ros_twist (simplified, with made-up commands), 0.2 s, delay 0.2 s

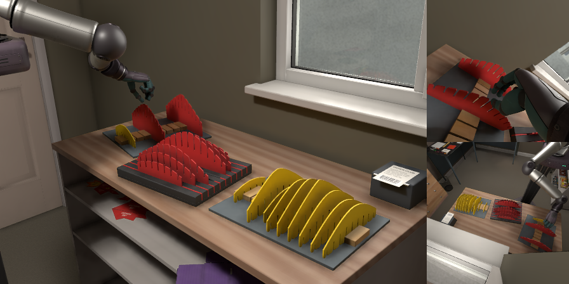R 611 103 163, 24 -4 -97, 96 -15 24, 9, tips 15 35 124, 24 59 126, 6 59 125, -10 40 66, -22 39 60. Base. Camera -291 -1329 632, 61 70 -37, 75 -67 -4

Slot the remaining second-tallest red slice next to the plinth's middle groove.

twist: {linear: {x: 0.000, y: -0.002, z: -0.049}, angular: {x: 0.00, y: 0.00, z: 0.00}}
gripper: {position: 0.001}
thumb: {thumb_x: 0.000, thumb_y: 0.016, thumb_z: 0.005}
index: {index_x: 0.000, index_y: -0.030, index_z: 0.000}
middle: {middle_x: 0.000, middle_y: -0.025, middle_z: 0.000}
ring: {ring_x: 0.000, ring_y: 0.000, ring_z: 0.000}
little: {little_x: 0.000, little_y: 0.000, little_z: 0.000}
cmd_vel: {linear: {x: 0.000, y: 0.000}, angular: {z: 0.00}}
